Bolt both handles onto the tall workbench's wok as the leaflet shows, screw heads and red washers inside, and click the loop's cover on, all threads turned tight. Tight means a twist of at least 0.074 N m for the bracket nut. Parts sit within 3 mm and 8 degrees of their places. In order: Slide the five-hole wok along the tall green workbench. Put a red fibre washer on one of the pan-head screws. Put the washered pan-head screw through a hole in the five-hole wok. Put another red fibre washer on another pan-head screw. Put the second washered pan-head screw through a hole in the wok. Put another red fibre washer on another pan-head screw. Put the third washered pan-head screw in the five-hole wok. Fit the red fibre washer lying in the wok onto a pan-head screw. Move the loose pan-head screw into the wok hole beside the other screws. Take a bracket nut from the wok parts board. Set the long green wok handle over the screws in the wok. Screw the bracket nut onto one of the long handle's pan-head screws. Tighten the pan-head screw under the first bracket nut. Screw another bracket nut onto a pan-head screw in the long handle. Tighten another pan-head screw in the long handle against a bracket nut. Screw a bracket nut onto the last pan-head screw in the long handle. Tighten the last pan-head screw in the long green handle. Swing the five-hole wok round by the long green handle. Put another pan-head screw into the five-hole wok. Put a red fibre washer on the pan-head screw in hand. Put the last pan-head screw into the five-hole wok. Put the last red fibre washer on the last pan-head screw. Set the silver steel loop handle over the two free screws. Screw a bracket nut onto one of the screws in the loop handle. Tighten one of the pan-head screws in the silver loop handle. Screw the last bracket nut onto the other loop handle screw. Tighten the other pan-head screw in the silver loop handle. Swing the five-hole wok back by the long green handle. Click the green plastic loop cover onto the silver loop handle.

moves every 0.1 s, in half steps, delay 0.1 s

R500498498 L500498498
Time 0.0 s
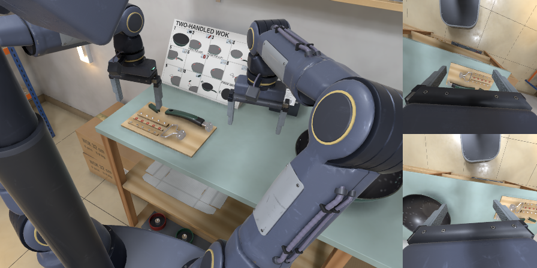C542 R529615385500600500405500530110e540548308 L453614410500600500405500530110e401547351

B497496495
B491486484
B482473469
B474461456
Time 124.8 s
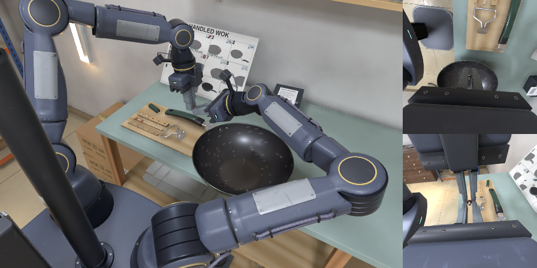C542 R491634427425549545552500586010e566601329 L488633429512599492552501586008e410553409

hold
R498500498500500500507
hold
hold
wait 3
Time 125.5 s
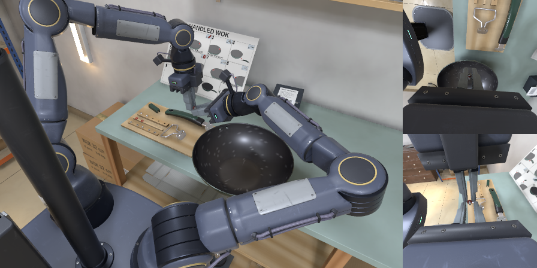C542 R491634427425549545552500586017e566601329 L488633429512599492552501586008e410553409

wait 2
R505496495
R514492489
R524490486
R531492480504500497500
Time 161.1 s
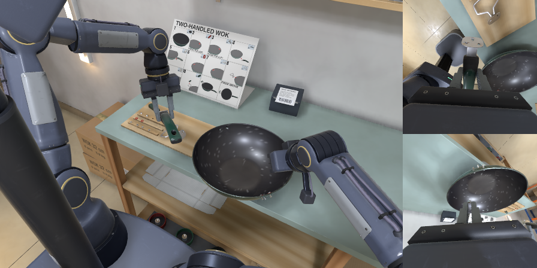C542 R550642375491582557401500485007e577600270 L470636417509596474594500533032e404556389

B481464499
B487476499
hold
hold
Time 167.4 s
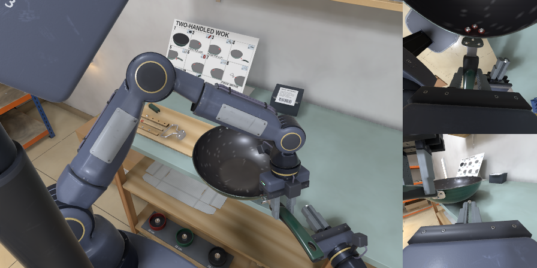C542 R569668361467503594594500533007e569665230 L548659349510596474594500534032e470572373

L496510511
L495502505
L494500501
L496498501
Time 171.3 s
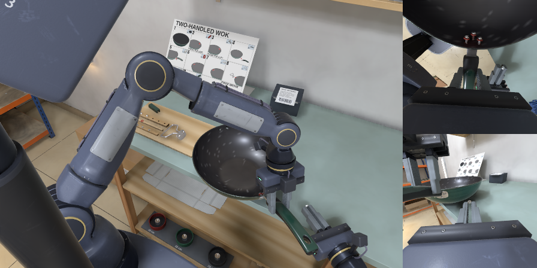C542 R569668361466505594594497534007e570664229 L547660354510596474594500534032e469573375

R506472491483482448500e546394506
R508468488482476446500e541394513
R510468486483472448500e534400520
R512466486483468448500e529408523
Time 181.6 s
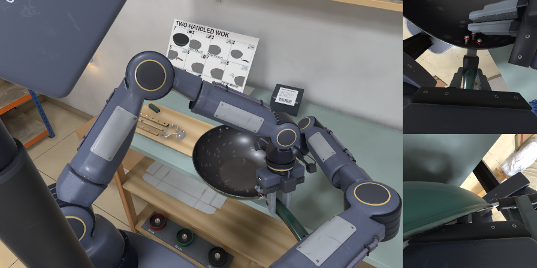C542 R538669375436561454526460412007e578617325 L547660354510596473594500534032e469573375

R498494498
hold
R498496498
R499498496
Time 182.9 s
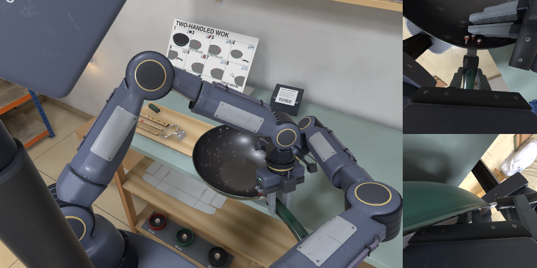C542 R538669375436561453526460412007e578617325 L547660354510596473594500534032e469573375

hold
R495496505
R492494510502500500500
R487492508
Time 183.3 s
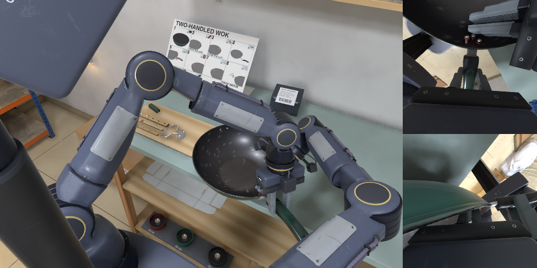C542 R538668375436561453526460412007e578617325 L547660354510596474594500534032e469573375

R486490502
R483490497
R483490495
R488494492
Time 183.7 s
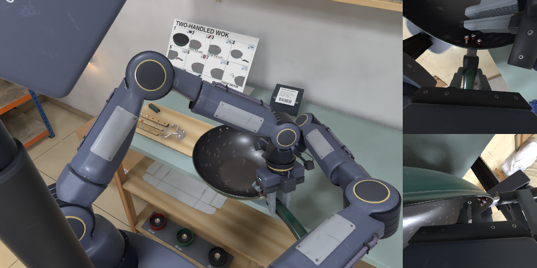C542 R535667376436562454526461412007e577616326 L547660354510596473594500534032e469573375

R494498491
R498502490
R501502492
hold
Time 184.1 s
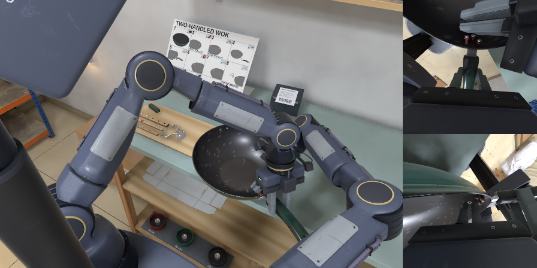C542 R535667374436562454526461412007e578615325 L547660354510596473594500534032e469573375

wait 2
R498498498
R497498496
R499496494500500502500
R499496494
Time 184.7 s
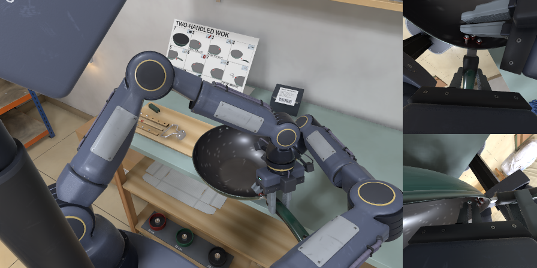C542 R535667374436562454526461412007e579615324 L547660354510596473594500534032e469573375

R499496496
R497496496
R497494496
hold
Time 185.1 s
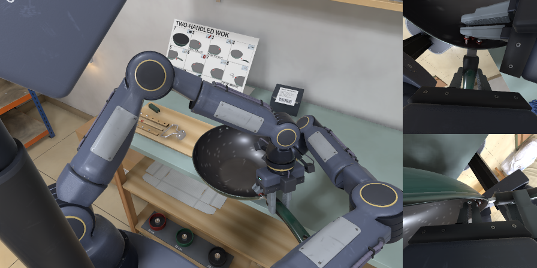C542 R535666373436561454526461412007e579615323 L547660354510596473594500534032e469573375

R498496498
hold
R499498496
hold
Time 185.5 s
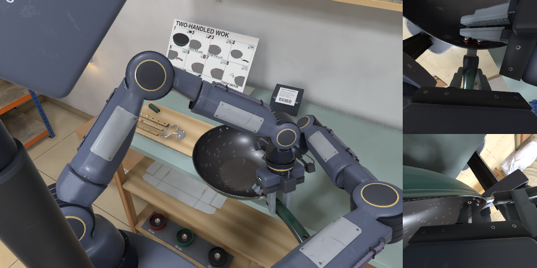C542 R535666373436561454526461412007e579614323 L547660354510596473594500534032e469573375

R499498496
hold
R497500496
hold
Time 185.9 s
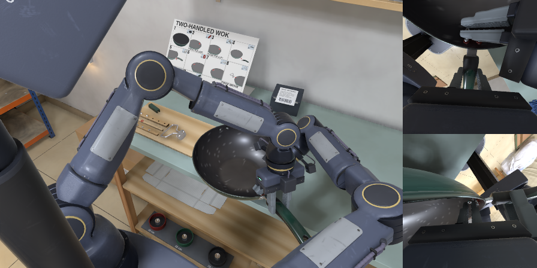C542 R536666372436561454526461412007e580614322 L547660354510596473594500534032e469573375

hold
hold
R497496505
R494496509
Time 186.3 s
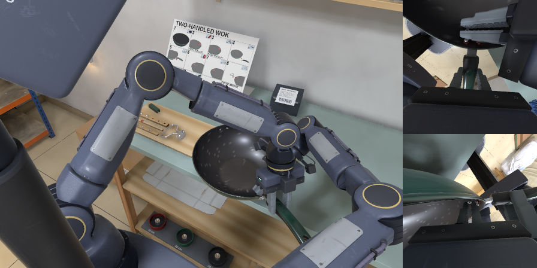C542 R536666372436561454526461412007e580614322 L547660354510596473594500534032e469573375

R492496512500500498500
R494500509
R500504510
R508510511
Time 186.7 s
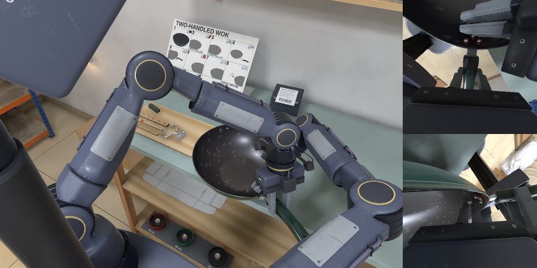C542 R535666374436562454526461412007e578614324 L547660354510596473594500534032e469573375

R512512508
R511512504
R508508499
R503502493
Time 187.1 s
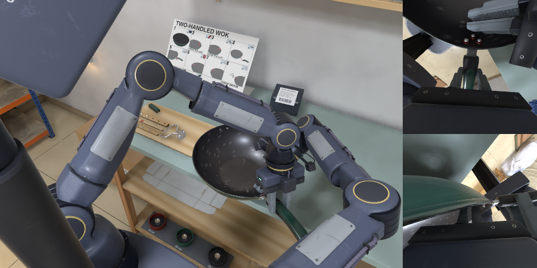C542 R537669376436562454526461412007e577616326 L547660354510596473594500534032e469573375

R501500492
R499500492
R499500494
hold
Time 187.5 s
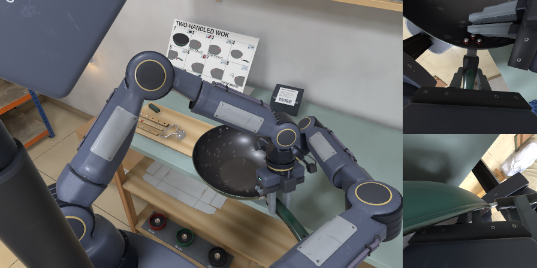C542 R538669374436562454526461412007e578616325 L547660354510596473594500534032e469573375

hold
hold
R496498503
R495496507
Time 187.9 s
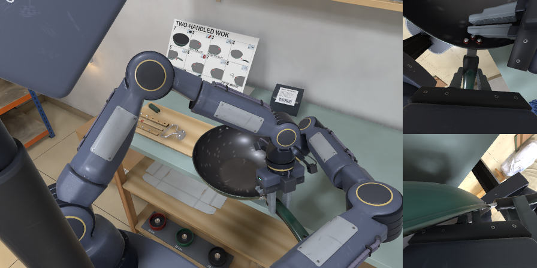C542 R538669374436562454526461412007e578616324 L547660354510596473594500534032e469573375

R494494509
R495494507
R503490504
R509486503
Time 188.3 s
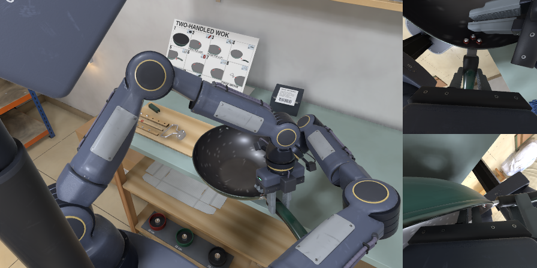C542 R538668376436562454526461412007e577616326 L547660354510596473594500534032e469573375

R514484499
R514486498
R511492492
R504498489
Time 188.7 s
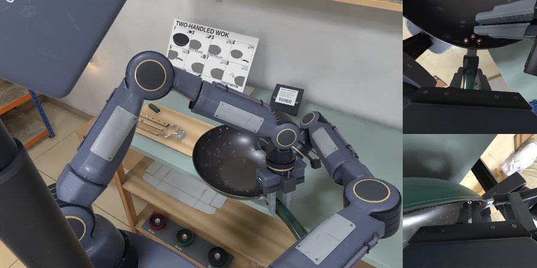C542 R541666376436562454526461412007e577615326 L547660354510596473594500534032e469573375

hold
R499500494
R499500494
R499500494
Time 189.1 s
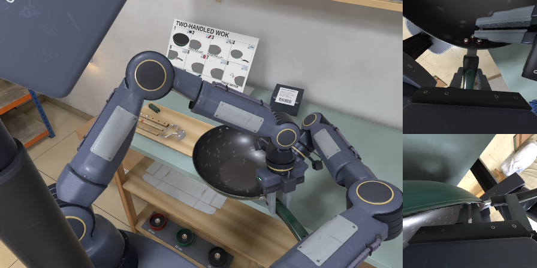C542 R541666374436562454526461412007e578615325 L547660354510596473594500534032e469573375

hold
hold
hold
R497494507
R498486513502500498500
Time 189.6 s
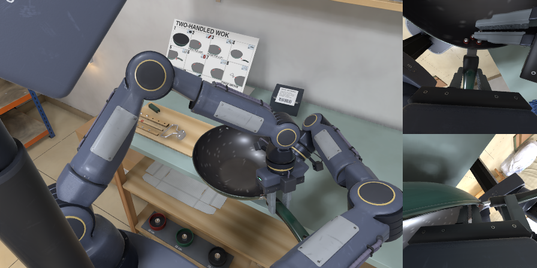C542 R542666374436562454526461412007e579615324 L547660354510596474594500534032e469573375

R515472516505500493500
R535460514510502486500
R556450508512506477500
R563450501509512472500
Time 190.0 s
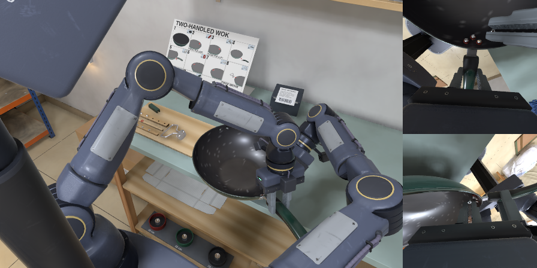C542 R547660377440568457523463410007e577611325 L547660354510596473594500534032e469573375

R554464496501528471500e508458468
R537480493491542473500e512468463
R525490491484552477500e510472464
R519492491482556479500e508470464
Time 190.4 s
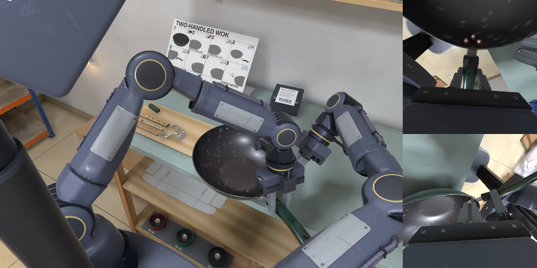C542 R557654377446578469495460408007e579602318 L547660354510596474594500534032e469573375

R517494491482558481500
R517494491483558483500
R517494491481558487500
R519494491482558489500
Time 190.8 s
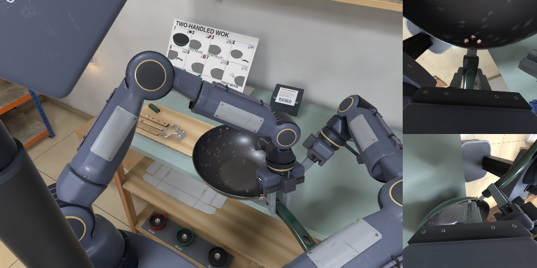C542 R561653375447582481454452425007e580595310 L547660354510596474594500534032e469573375

R519494491482560491500
R517492491482560491500
R517492491482558493500
R519492491481560495500e500480467
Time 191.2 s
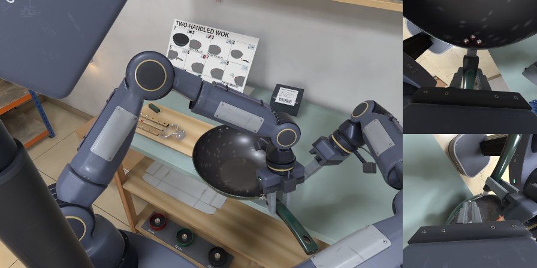C542 R565652373446584493425449458007e580589303 L547660354510596474594500534032e469573375

R519492491482560499500
R519492491484560501500
R517492491484560503500
R517494491483560505500
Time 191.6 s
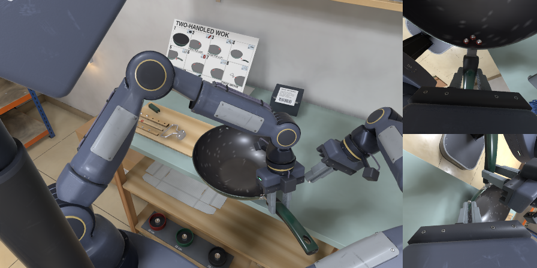C542 R570651372447584505415447499007e580584296 L547660354510596474594500534032e469573375

R512496490485560507500
R510498486487560508500
R505502483490560512500
R501504482493560516500
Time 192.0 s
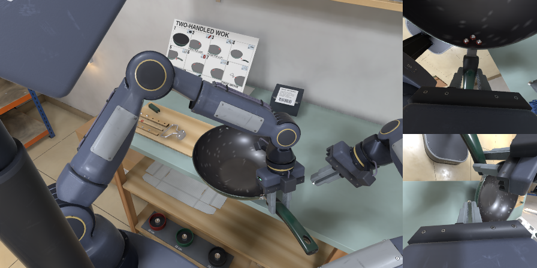C542 R573650369447583519427444540007e578578289 L547660354510596474594500534032e469573375

R500504480493560518500
R500504480493560519500
R500504480494558523500
R498504480494556525500e492492457
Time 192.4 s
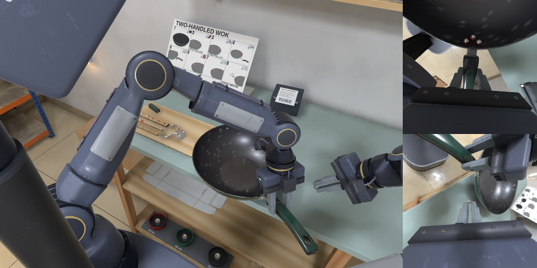C542 R573652366449577538459440568007e575573279 L547660354510596474594500534032e469573375

R500504480495554529500e493496459
R500504480497552531500e493496463
R500502480496550535500
R498502480497548537500
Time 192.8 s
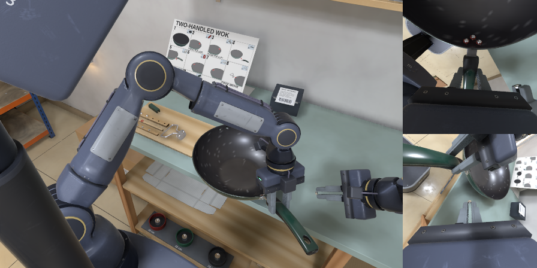C542 R574653362451568555501438578007e573571271 L547660354510596474594500534032e469573375

R500504480497548539500
R498504480497546541500
R497506482500544545500
R496510489504542546500
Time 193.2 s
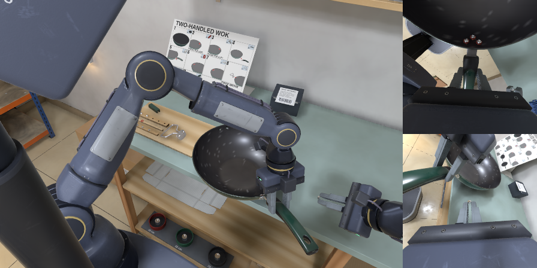C542 R574654358454556569544447572007e572571264 L547660354510596474594500534032e469573375

R492520499508538547500
R485530507513536549500
R482534513515532550500
R482536513517528552500e550606461
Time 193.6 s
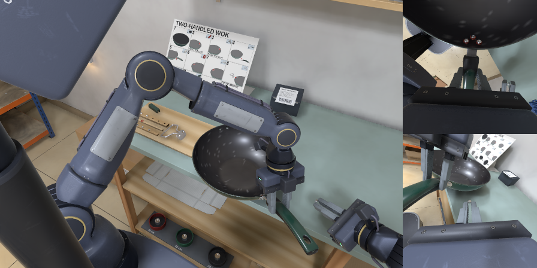C542 R573659358459536584577464553007e577579258 L547660354510596474594500534032e469573375

R482536513520524553500e548622463
R484532511519520551500e539620467
R485524509516514544500
R489518506512510532500
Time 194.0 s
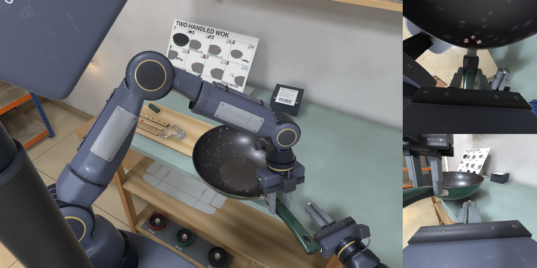C542 R570666361464510593593491536007e586602251 L547660354510596474594500534032e469573375

R494512503
R496502501
R496498501500500500500
hold
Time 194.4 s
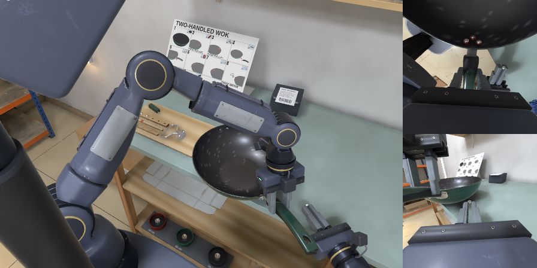C542 R569668361467503594594500533007e588612249 L547660354510596474594500534032e469573375

R496498499
R482500493
R468504490
R454506484
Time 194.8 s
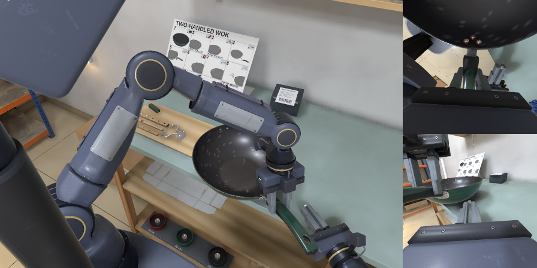C542 R567668361467503594594500533007e588612248 L547660354510596474594500534032e469573375

R448508481498498500500
R444506482497496505500
R444506482496496511500
R444504482494492521500
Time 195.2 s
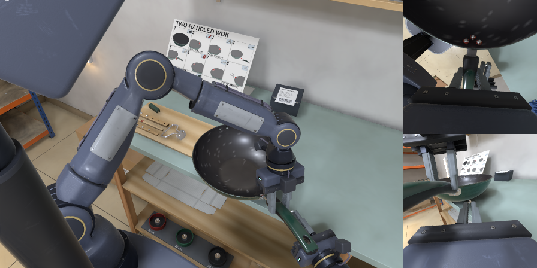C542 R557670357466504594594503534007e587615245 L547660354510596474594500534032e469573375

R448502483490486532500
R449498485487484539500
R451498488487484539500
R461496497489488528500
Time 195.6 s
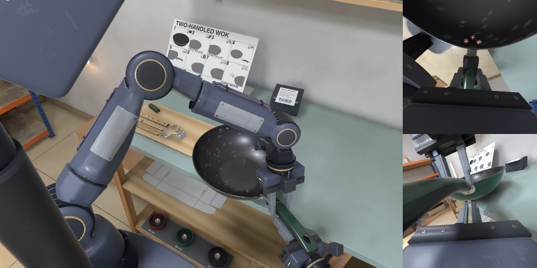C542 R547670354457502590587527541007e588614247 L547660354510596474594500534032e469573375

R471494509493492518500
R479492520497496509500
R483492528
R487490531
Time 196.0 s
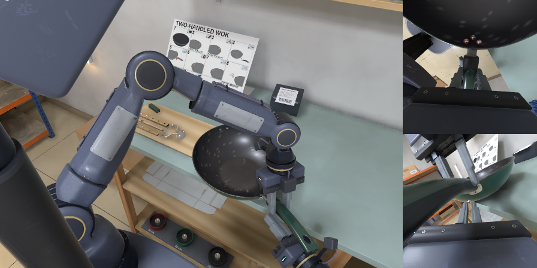C542 R541669356452500588581539544007e590614252 L547660354510596474594500534032e469573375

R487490531
R489492526
R489494520
R493494516
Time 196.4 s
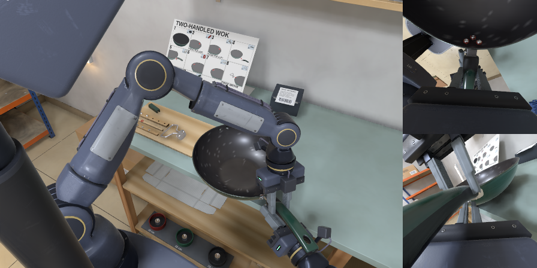C542 R540668362452500588581539544007e591616256 L547660354510596474594500534032e469573375

R494494511
hold
hold
R498498498
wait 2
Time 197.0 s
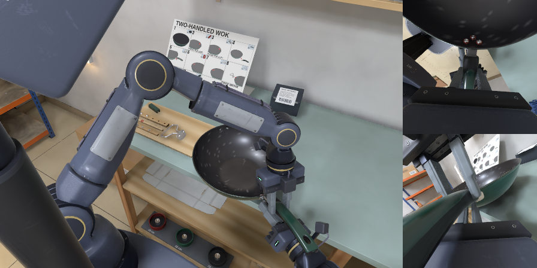C542 R539667364452500588581538544007e592617257 L547660354510596474594500534032e469573375

R496498501
R496498503500500498500
R496498503
hold
R496498501
hold
R496498503
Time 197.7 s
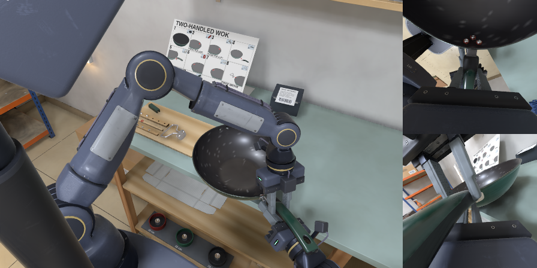C542 R539667364452500588581538544007e592617258 L547660354510596474594500534032e469573375

hold
hold
R496498501
R498498502
hold
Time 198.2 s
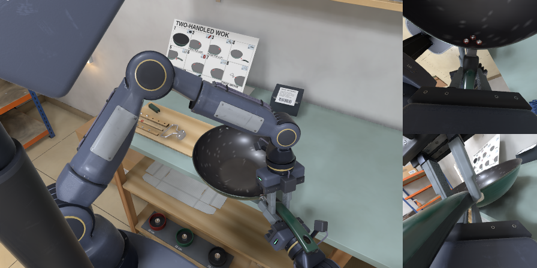C542 R539667365452500588581538544007e592618258 L547660354510596474594500534032e469573375

R496498501500502498500
R494498501501502494500
R496498503503502491500
R498496502503502491500
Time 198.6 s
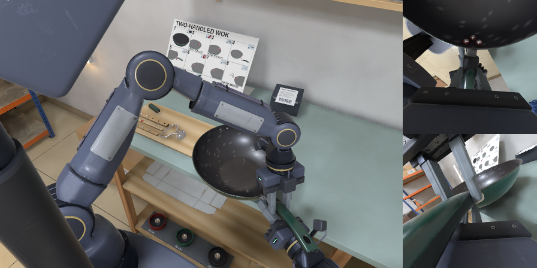C542 R538667365453501588582537543007e592618258 L547660354510596474594500534032e469573375

R498498502503504493500
R496498501
R496498501502502498500
hold
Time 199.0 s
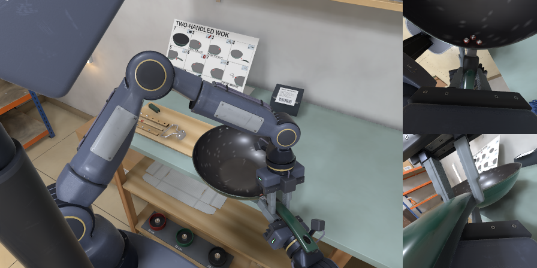C542 R538667366455501589585532542007e592619256 L547660354510596474594500534032e469573375

hold
L498498498500500500510
hold
hold
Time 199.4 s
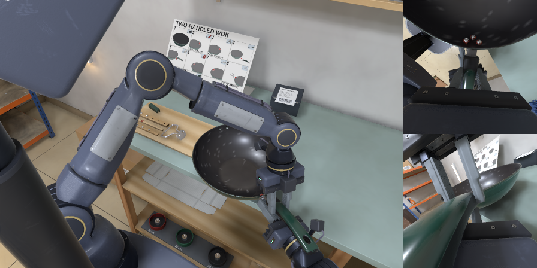C542 R538667366455502589585531542007e592620256 L547660354510596474594500534032e469573375

hold
hold
hold
hold
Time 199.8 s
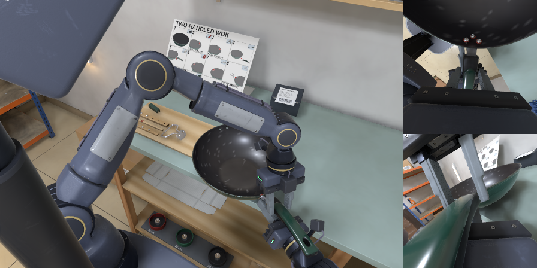C542 R538667366455502589585531542007e592620256 L547660354510596474594500534042e470573375

hold
L496498501
hold
hold
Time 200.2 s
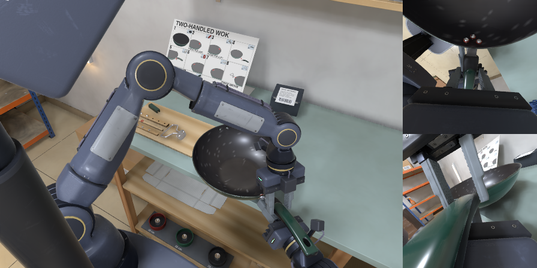C542 R538667366455502589585531542007e592620256 L547660354510596474594500534042e469573375

hold
hold
hold
hold
